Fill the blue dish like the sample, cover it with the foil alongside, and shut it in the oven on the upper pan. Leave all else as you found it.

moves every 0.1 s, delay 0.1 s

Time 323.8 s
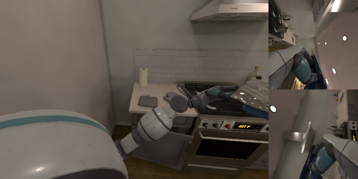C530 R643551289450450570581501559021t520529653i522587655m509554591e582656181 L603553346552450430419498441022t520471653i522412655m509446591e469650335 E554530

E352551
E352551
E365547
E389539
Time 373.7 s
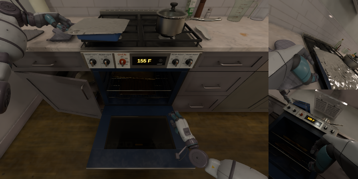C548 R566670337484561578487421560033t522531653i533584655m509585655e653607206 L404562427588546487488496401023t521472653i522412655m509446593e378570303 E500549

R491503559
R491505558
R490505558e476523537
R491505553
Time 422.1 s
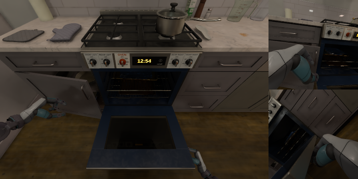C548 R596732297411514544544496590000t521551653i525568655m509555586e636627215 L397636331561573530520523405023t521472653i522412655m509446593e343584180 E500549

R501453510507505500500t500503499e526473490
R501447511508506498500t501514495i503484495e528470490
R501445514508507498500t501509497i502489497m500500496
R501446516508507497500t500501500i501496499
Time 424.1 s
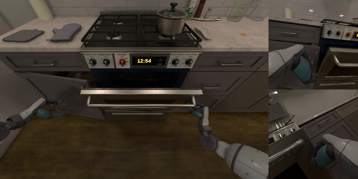C548 R595652357443515581569455557000t521548653i526563653m509555585e657601216 L397636331561573530520523405023t521472653i522412655m509446593e343584180 E500549

R498483549500506493500e487516523
R499488545499505494500e487515524
R499492538499505495500t500503499i500506502e488514521
R499495531499504496500
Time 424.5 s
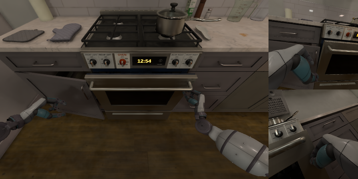C548 R595645376451520585569450552000t521548652i526565654m509555585e652607224 L397637331561573530520522405023t521472653i522412655m509446593e343584180 E500549

R499497525499503497500t500502499
R500499521498503497500t502513495i502488495
R500499518t503526489i504475488m500500499
R499498515499502498500t500493501i499502501m500499508
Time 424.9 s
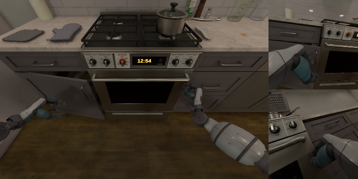C548 R595644386456523586569447550000t521553651i527566654m509555585e648612231 L397636331561573530520522405023t521472653i522412655m509446593e343584180 E500549

R499499509t501493502
Rt501495501
Rt501497501
hold
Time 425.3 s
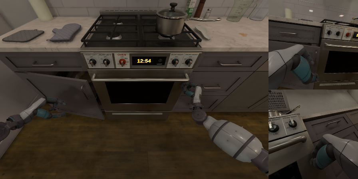C548 R595643389457524587569446549000t520545652i527562653m509554593e646613233 L397636331561573530520523405023t521472653i522412655m509446593e343584180 E500549

R499500502t500495500i498516503
R501499494t500492500i497522503
R504497483t500491500i496527503
R507495470t501490500i495528501e517482481
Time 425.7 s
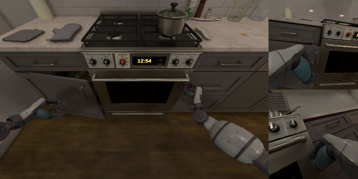C548 R596643385457524587569446549009t520537653i524579655m509554593e648611230 L397636331561573530520522405023t521472653i522412655m509446593e343584180 E500549

R509494460i497514499e521475476
R510494455t501497500i500500499e522472473
R510494455i501493500e522470474
R510494456e521468477
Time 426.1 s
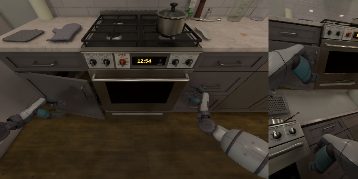C548 R599640370457525587569446549021t521531653i522591655m509554593e655603222 L397636331561573530520523405023t521472653i522412655m509446593e343584180 E500549

R509494459e518468481
R507495466t500501500e514472486
R505497475
R503499486
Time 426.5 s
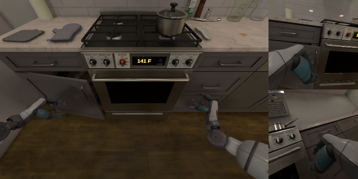C548 R603638354457525587569447549018t521532653i523586655m509554593e664588213 L397636331561573530520523405023t521472653i522412655m509446593e343584180 E500549

hold
hold
hold
hold
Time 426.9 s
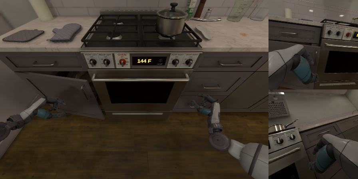C548 R603638352457524587569446549018t521532653i523586655m509554593e664587213 L397636331561573530520523405023t521472653i522412655m509446593e343584180 E500549

hold
hold
hold
hold
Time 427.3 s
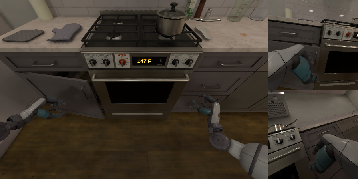C548 R603638352457524587569446549018t521532653i523586655m509554593e664587213 L397636331561573530520523405023t521472653i522412655m509446593e343584180 E500549

hold
hold
hold
hold
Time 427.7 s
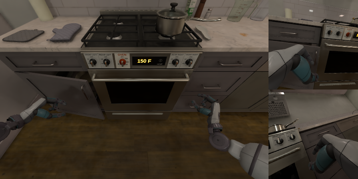C548 R603638352457524587569446549018t521532653i523586655m509554593e664587213 L397636331561573530520523405023t521472653i522412655m509446593e343584180 E500549

Rt500501501
hold
Rt500501500
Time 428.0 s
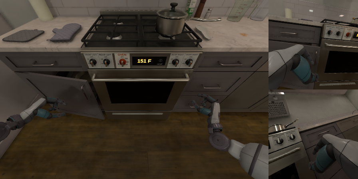C548 R603638352457524587569446549018t521532653i523586655m509554593e664587213 L397636331561573530520523405023t521472653i522412655m509446593e343584180 E500549

done
